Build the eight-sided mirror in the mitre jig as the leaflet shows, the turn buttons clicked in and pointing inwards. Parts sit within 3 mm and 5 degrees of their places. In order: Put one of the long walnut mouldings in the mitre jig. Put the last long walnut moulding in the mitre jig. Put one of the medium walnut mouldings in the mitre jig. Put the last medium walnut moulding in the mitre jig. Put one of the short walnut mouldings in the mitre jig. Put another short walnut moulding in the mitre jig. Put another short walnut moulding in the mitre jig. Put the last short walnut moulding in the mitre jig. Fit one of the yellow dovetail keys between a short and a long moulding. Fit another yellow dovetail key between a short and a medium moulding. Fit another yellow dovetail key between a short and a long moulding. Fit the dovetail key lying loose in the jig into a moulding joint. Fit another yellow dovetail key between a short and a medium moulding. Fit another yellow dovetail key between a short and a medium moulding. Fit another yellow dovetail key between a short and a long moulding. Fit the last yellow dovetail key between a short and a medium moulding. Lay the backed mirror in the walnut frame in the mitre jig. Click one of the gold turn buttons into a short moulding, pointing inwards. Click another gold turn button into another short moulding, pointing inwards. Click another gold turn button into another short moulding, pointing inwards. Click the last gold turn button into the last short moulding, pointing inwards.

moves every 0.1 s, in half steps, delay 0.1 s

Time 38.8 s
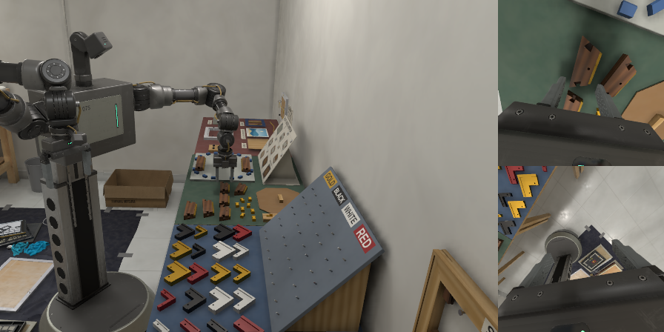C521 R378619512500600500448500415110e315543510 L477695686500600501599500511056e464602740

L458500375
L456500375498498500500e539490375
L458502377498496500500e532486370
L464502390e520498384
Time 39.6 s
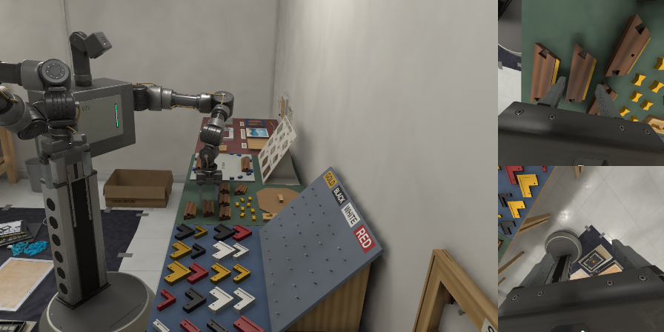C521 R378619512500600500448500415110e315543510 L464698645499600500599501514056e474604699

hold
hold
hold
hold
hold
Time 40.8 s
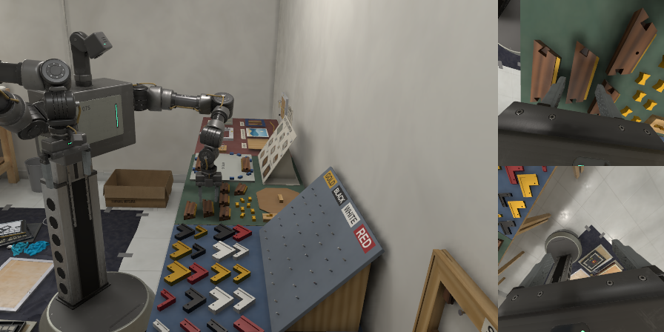C521 R378619512500600500448500415110e315543510 L464698645499600500599501513056e474604699

L500522502
L500536502
L498542500
L498536500
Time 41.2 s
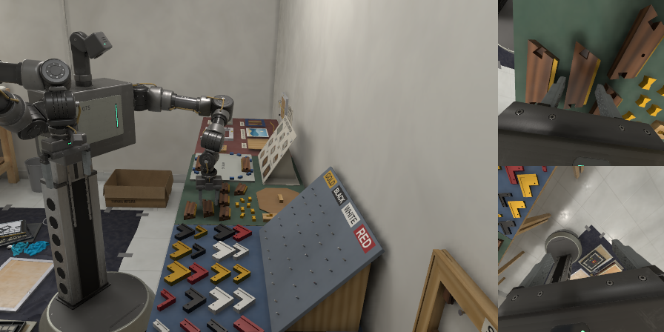C521 R378619512500600500448500415110e315543510 L465705645499600500599501514056e474609699

L498526502
L498512502
L498504502
hold
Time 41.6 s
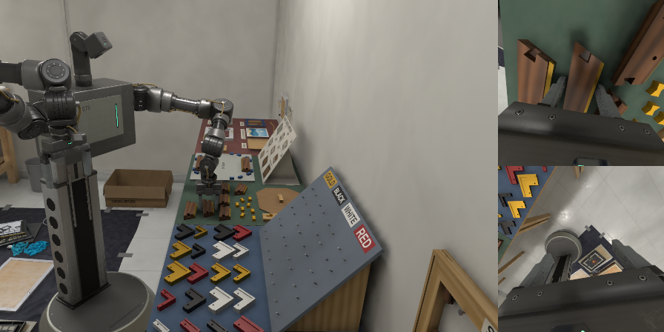C521 R378619512500600500448500415110e315543510 L465708645499600500599501514056e473611698

hold
L498500500500500500484
hold
hold
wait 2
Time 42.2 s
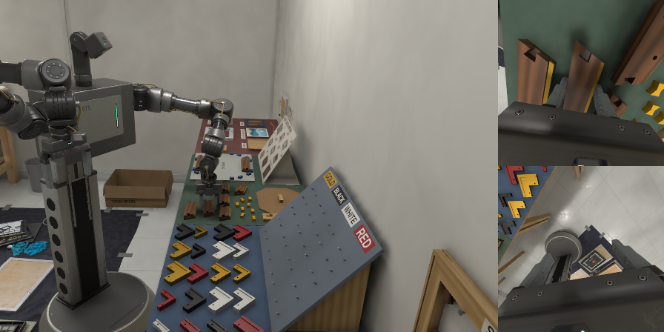C521 R378619512500600500448500415110e315543510 L465708645499600500599501514046e473611698

hold
L500496502500500500492
L500488502
L498476502
L498464502
L501454518500490498500e503466519
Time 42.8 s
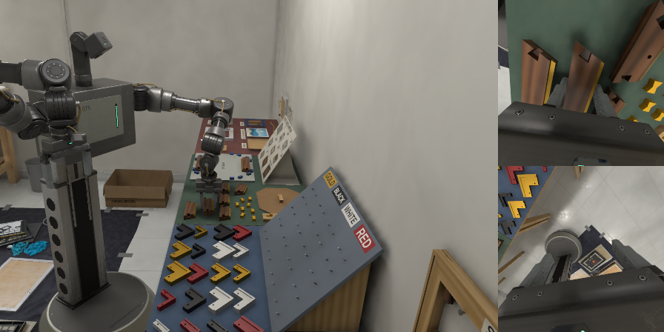C521 R378619512500600500448500415110e315543510 L465704645499600500599501514046e474608699

L506448550500476498500e501460555
L508458585500460500500e495470592
L511476615500448502500e484484619
L512492630500440502500
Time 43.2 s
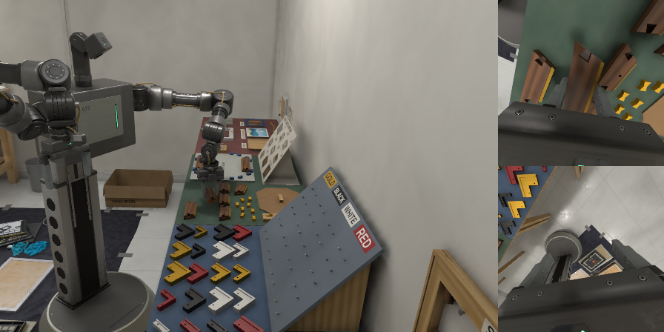C521 R378620512500600500448500415110e315543510 L466696661500600500592500540046e472602716

L516498635500436500500
L514500634502436500500
L514500632502438500500
L512500632500438500500
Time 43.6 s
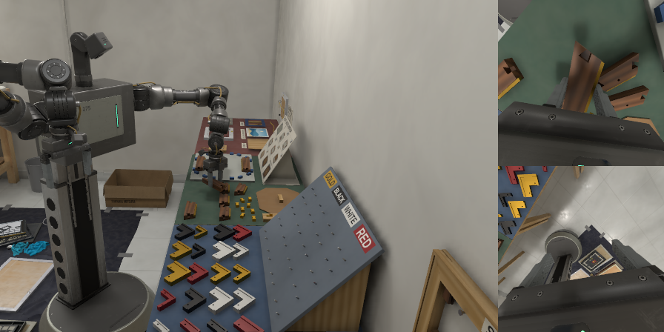C521 R378619512500600500448500415110e315543510 L470695689499600500564501577046e462602744

L514500632500438498500
L514500632500436498500
L514502630502438500500
L512506620502444500500
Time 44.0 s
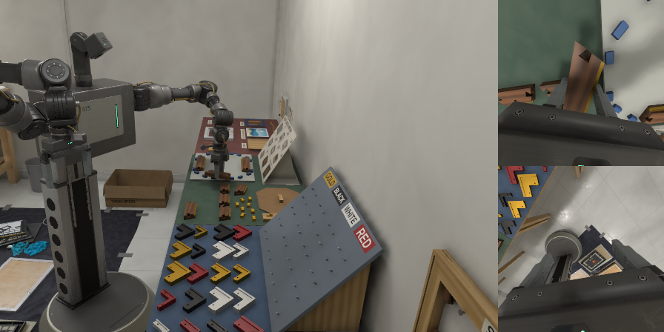C521 R378619513500600500448500415110e315543510 L473696717499600500523501597046e445602765

L511514601500452500500
L507522576500464498500
L505526543500480498500
L501522516502492500500
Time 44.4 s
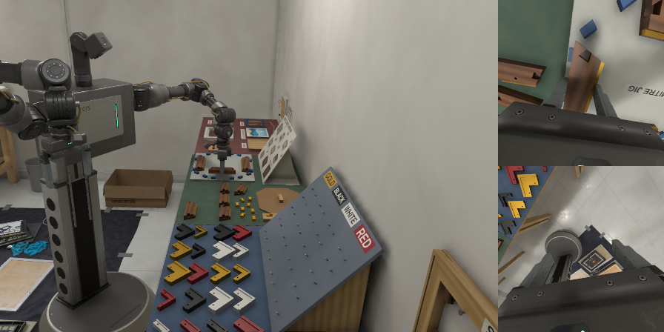C521 R378619513500600500448500415110e315543510 L474700733500600499496501600046e437602773

hold
L498502500
hold
hold
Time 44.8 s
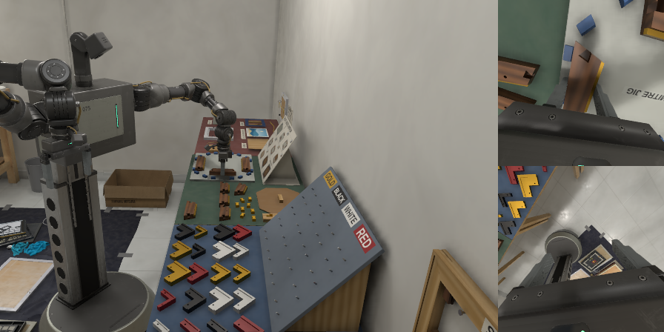C521 R378619512500600500448500415110e315543510 L475701734499600500495500600046e438603772

hold
L498500500
L498502498
L498506498
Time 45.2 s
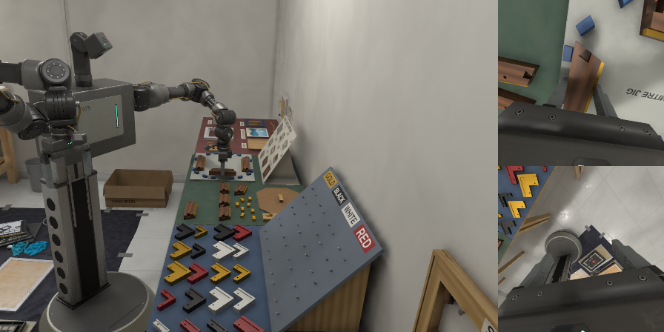C521 R378619512500600500448500415110e315543510 L475701733499600500496500600046e438603772

L500508500
L500508502
L498508502
L498510500
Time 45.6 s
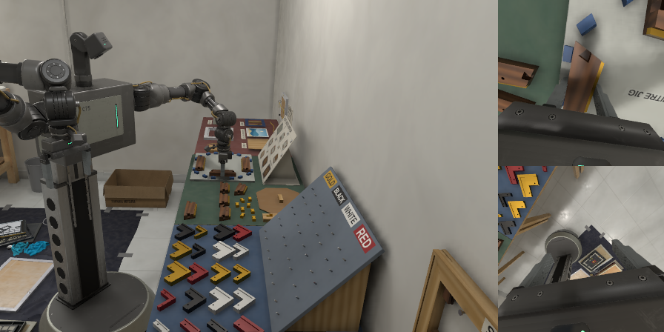C521 R378619513500600500448500415110e315543510 L475703733499600500496500600046e438603772

L498510500
L500508500
L498508500
L498506500
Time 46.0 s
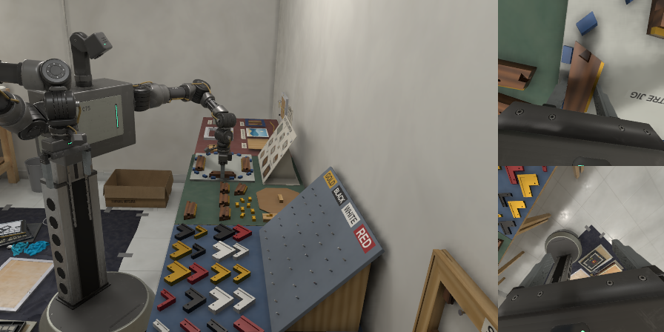C521 R378619512500600500448500415110e315543510 L475705733499600500495500600046e439603771

L498504500
hold
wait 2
L500500500
hold
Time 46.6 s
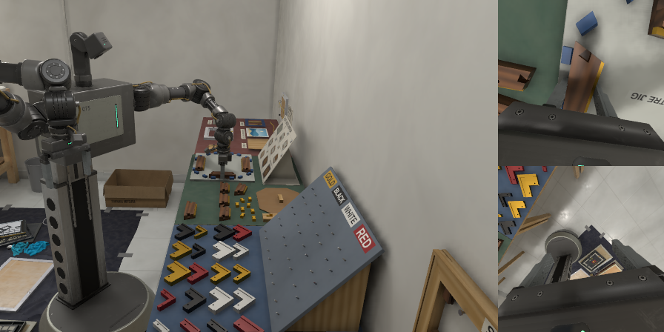C521 R378619513500600500448500415110e315543510 L475705733499600500495500600046e439603771

hold
hold
L498500500500500500510
hold
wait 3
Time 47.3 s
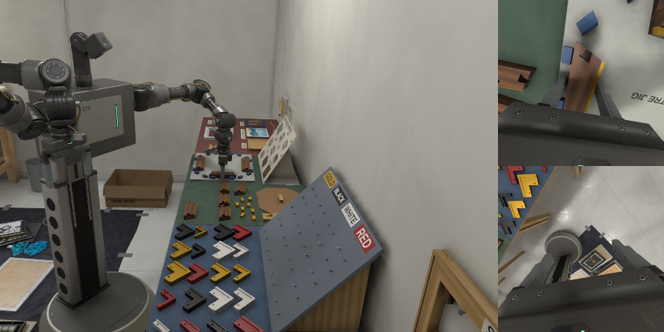C521 R378619512500600500448500415110e315543510 L475705733499600500496500600056e439604771

L498496502
L498490502
L498478502
L498468500500502500500
L492462476500512500500
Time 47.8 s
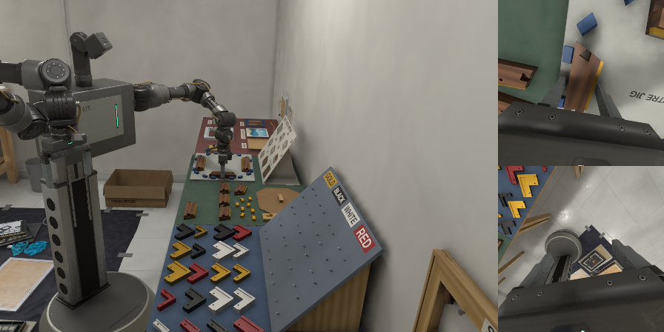C521 R378619512500600500448500415110e315543510 L475702733499600500496500600056e438603772

L481464444500526500500
L472474414500540500500
L465486393500550500500
L461496382500556500500
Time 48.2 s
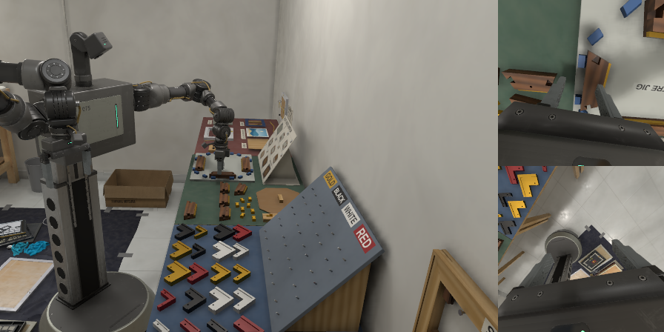C521 R378619513500600500448500415110e315543510 L471696720500600500518500598056e444603766

L462500380500558500500e575508417
L462502380498558500500e575506403
L462500378498558500500e576502389
L460500380500556502500e572498376
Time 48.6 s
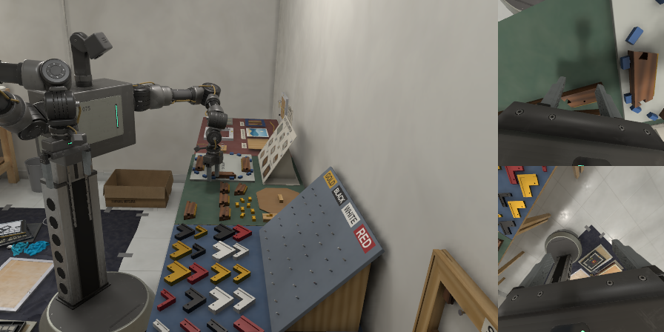C521 R378619512500600500448500415110e315543510 L463695694500600500556500583056e460604747

L460498380500556502500e566486363
L462498380500556500500e556482359
L461500382500558500500e543490355
L462500380500558500500e530496357
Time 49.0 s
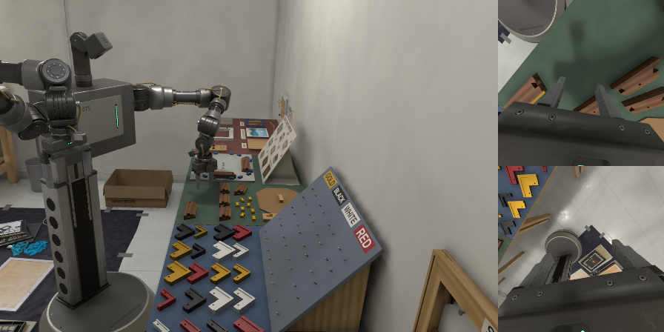C521 R378619512500600500448500415110e315543510 L455695669500600501585500552056e472602718

L461502382498556500500
L463504394498550500500
L468506411500542500500
L478510437500530500500
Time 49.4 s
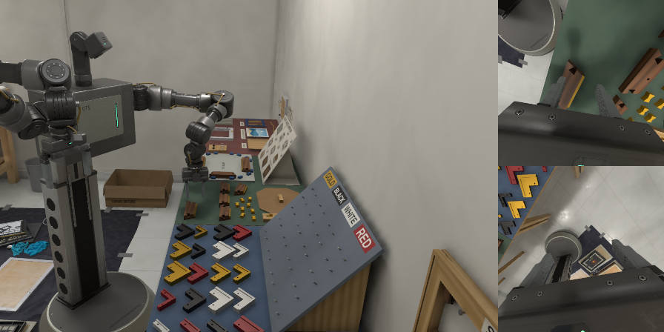C521 R378619512500600500448500415110e315543510 L448696645500600500599500516056e474603691

L488514465498518500500
L494512487498508500500
hold
L500502500
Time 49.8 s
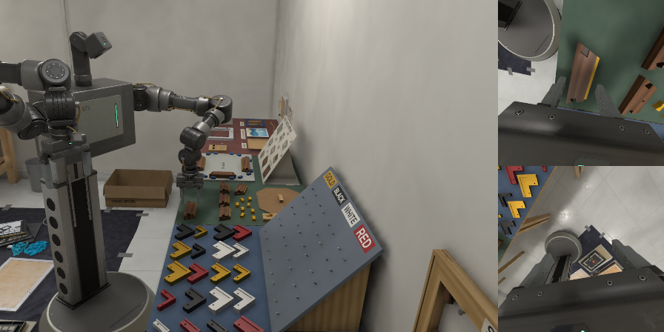C521 R378619512500600500448500415110e315543510 L446698638500600500600500504056e473605686

hold
hold
L498506502
L500516502
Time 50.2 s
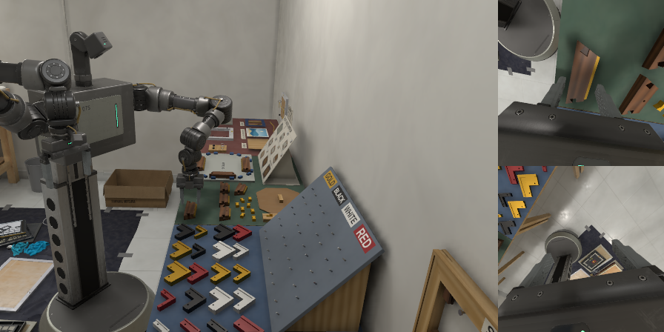C521 R378619512500600500448500415110e315543510 L446698638500600500600500504056e473605686

L502530502
L502542502
L500540502
L498530502e497516493
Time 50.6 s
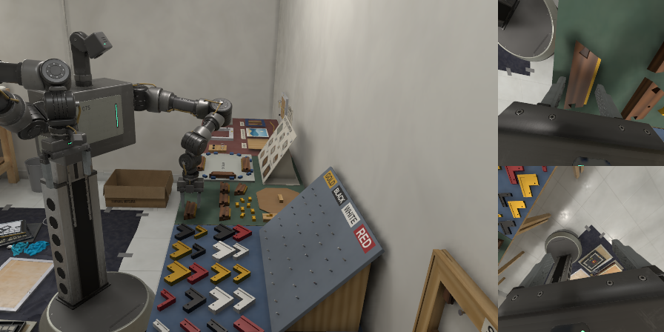C521 R378619512500600500448500415110e315543510 L446705638500600500600500504056e473611686

L498516500
hold
hold
L498500502500500500484
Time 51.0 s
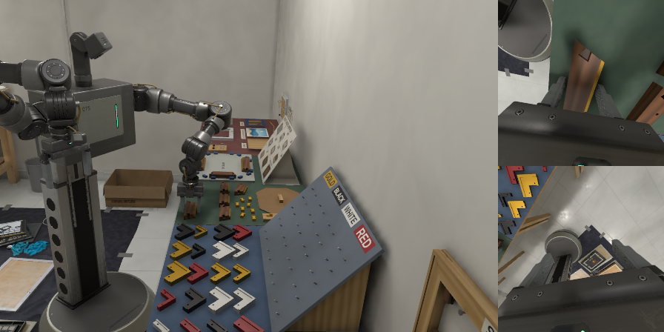C521 R378619512500600500448500415110e315543510 L446708638500600500600500504056e472611685

hold
hold
hold
hold
hold
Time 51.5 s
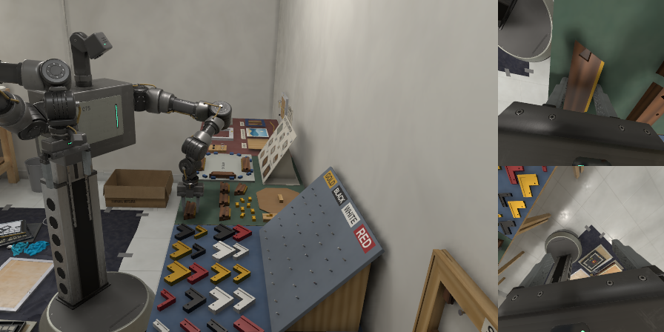C521 R378619512500600500448500415110e315543510 L446708638500600500600500504046e472612685

L500500502500500500492
L500494502
L500486502
L498474500
L498462502
L502452527500506500500
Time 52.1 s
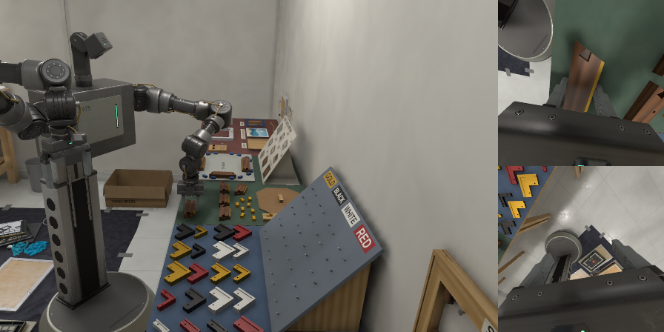C521 R378619512500600500448500415110e315543510 L446705638500600500600500504046e473608685

L508448558500514500500
L513462593500524500500
L516480620500530500500
L518494631500534500500e488488642
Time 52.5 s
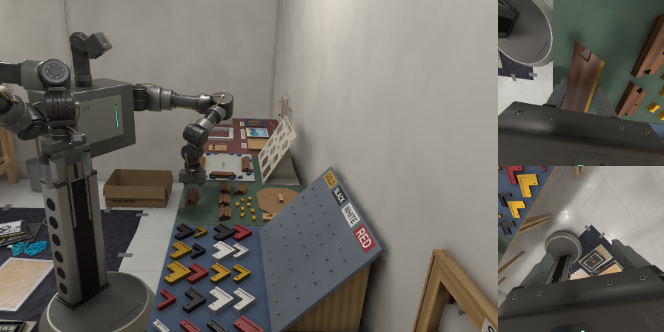C521 R378619512500600500448500415110e315543510 L448696652500600500600500491046e474602705

L520498633500534500500e473490648
L518500631502534500500
L518500633502534500500
L518500635500536500500
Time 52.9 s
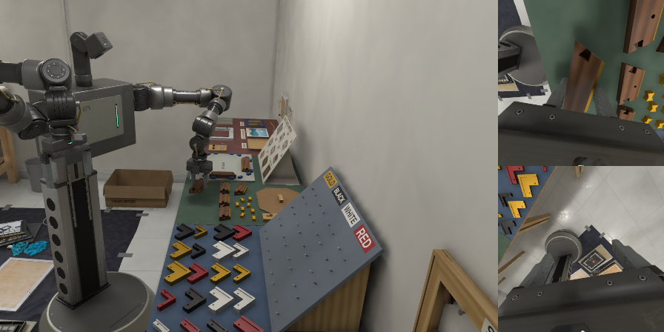C521 R378619512500600500448500415110e315543510 L453695680500600500594500467046e465601737

L518500633500536500500
L518500633500534498500
L518500631500534498500
L518500631502536500500
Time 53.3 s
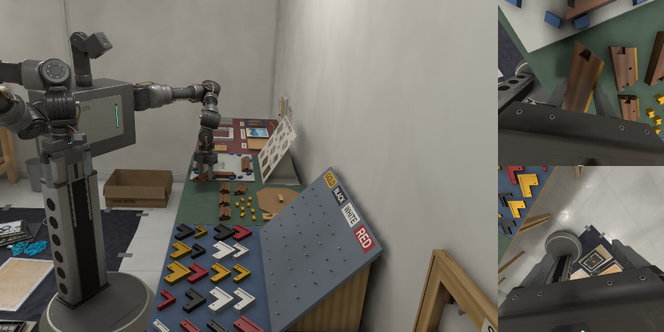C521 R378619513500600500448500415110e315543510 L457695708500600500583500445046e445601766

L518500631502536500500
L518500631500534498500
L518500631500534498500e412508552
L520500633500536498500e422512542
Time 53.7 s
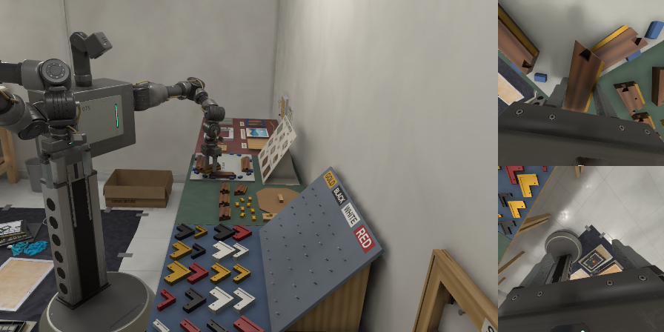C521 R378619512500600500448500415110e315543510 L460695736500600500567500426046e424602781

L518500631500536500500e442502529
L518500633502536500500
L520500631502536498500
L520500631502536498500
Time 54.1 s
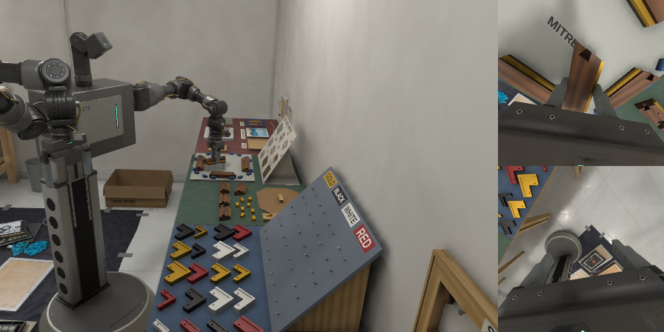C521 R378619513500600500448500415110e315543510 L464695764499600500546500411046e413602786

L520500631502536498500
L520500631500534498500
L520502631500534498500
L520508619502532498500
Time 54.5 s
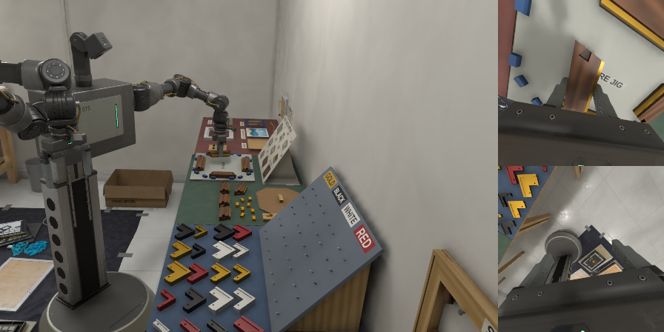C521 R378619513500600500448500415110e315543510 L468695792500600499523499403046e414599786

L518518598502528500500
L513526567502520500500
L508528536502512500500
L502520511
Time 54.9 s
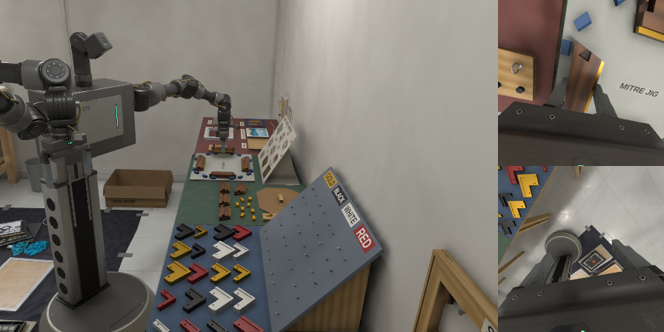C521 R378619513500600500448500415110e315543510 L471699810500600500506500400046e424601781

L500510502
hold
hold
hold
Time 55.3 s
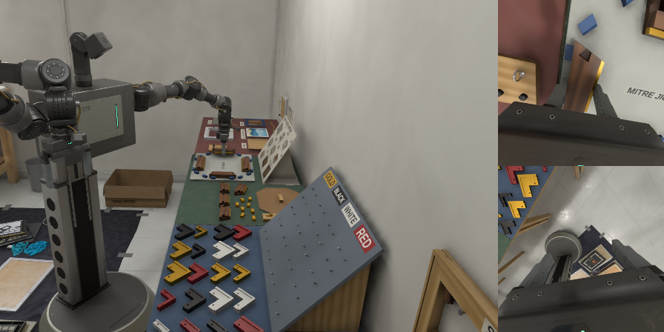C521 R378619512500600500448500415110e315543510 L471701811500600500505500400046e425601781

hold
hold
L498500498
hold
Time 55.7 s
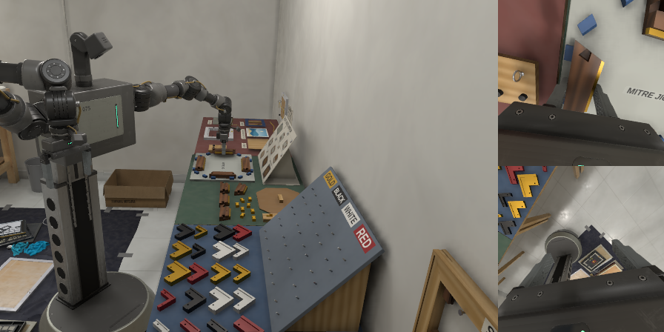C521 R378619513500600500448500415110e315543510 L471701811500600500504500400046e425601781

hold
hold
L498502502
L498504502
L498506500500502498500
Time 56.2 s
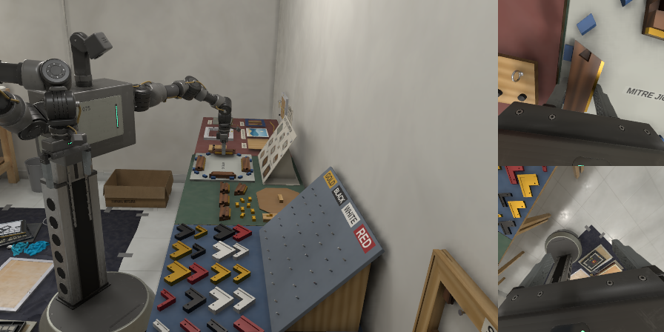C521 R378619513500600500448500415110e315543510 L471702811500600500504500400046e425602780

L498508500
L498508502
L498508500
L498510500
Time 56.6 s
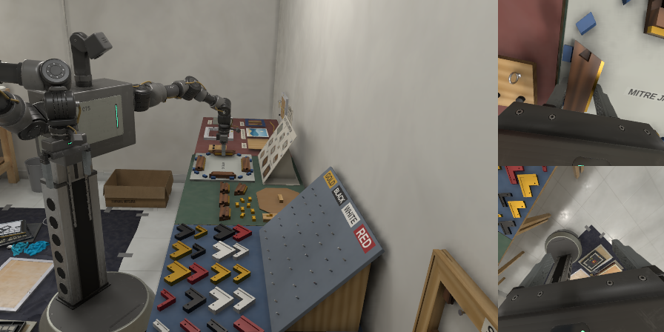C521 R378619513500600500448500415110e315543510 L471703811500600500504500400046e425602780

L498510502
L500508502
L500508502
L500508500
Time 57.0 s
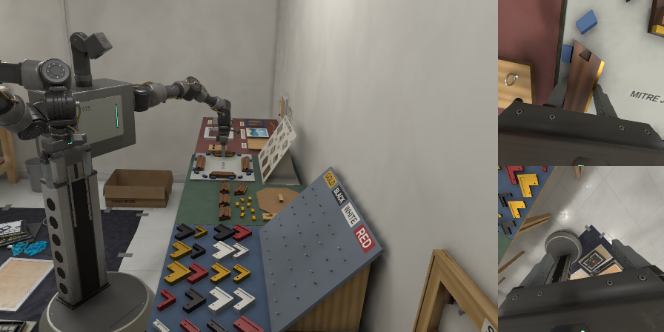C521 R378619512500600500448500415110e315543510 L471705811500600500504500400046e426602780

hold
hold
L498504502500500500510
hold
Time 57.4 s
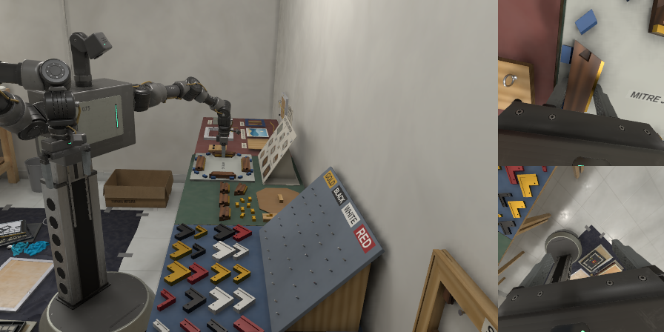C521 R378619512500600500448500415110e315543510 L471705811500600500504500400050e426602780

hold
hold
hold
L498494500
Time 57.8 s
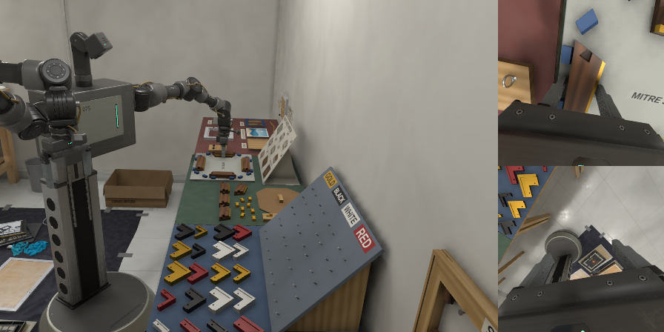C521 R378619513500600500448500415110e315543510 L471706811500600500504500400056e426602780

L498488500
L498476500
L500466498
L500462476500510500500
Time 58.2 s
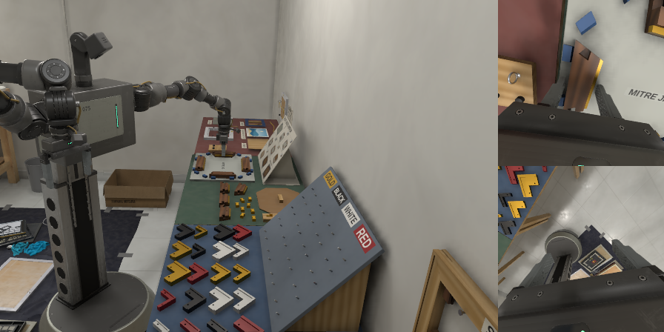C521 R378619513500600500448500415110e315543510 L472701811500600500504500400056e424601781

L501466443500522500500
L505474410500536500500e471496515
L505486387500546500500
L507494377500550500500
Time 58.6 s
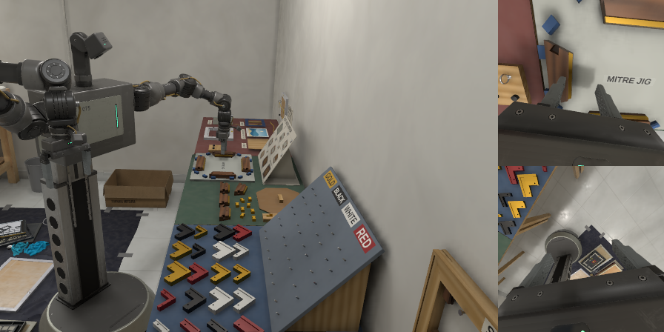C521 R378619512500600500448500415110e315543510 L473696794501600501480501402056e418599784

L505500375500550502500
L507502375498550502500
L507502373498550502500
L507500375498550500500
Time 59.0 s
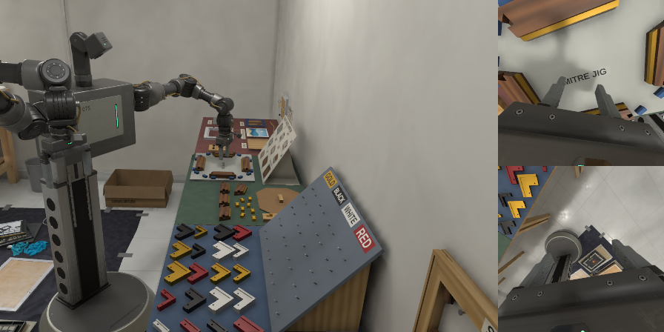C521 R378619512500600500448500415110e315543510 L475695767500600500446501416056e422599782

L505500375500550500500
L507500373500550500500
L507502373498550502500
L507502375498550502500
